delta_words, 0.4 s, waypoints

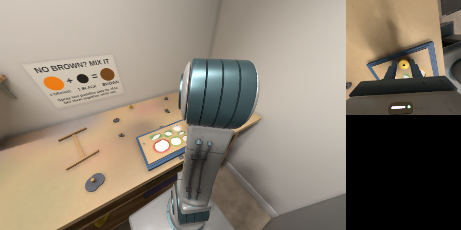R 111 493 457, 0 100 1, 24 1 -97, 36. Base. Head -31 40. Camera 533, 0 65 76, 100 0 0

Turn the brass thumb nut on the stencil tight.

R right 0 tipaway 0 close 36 B500500500
